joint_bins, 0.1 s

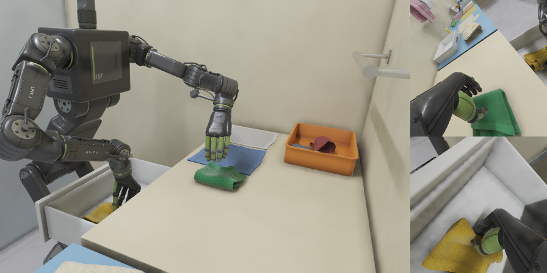R joints 41 48 -91 113 47 -60 -18, 264 -171 696, 0 -43 -90, 0 90 -43, 6, tips 15 30 125, 23 51 126, 4 51 126, -12 48 122, -27 49 109. L joints 72 9 -73 62 86 -65 -33, 554 -56 921, -1 5 -100, -19 98 5, 38, tips 15 -21 124, 21 -73 126, 4 -74 125, -13 -74 122, -27 -76 109. Torso joints 441. Base. Camera 859 -877 1293, -35 87 -34, 92 39 5

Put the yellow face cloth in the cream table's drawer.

128 127 128 127 128 128 128 1 128 128 128 128 128 128 128 128 128 128 128 128 128 128 128 128 128 128 128 128 128 128 100 128 128 128 128 128 128 128 128 128 128 128 128 128 128 128 128 128 128 128
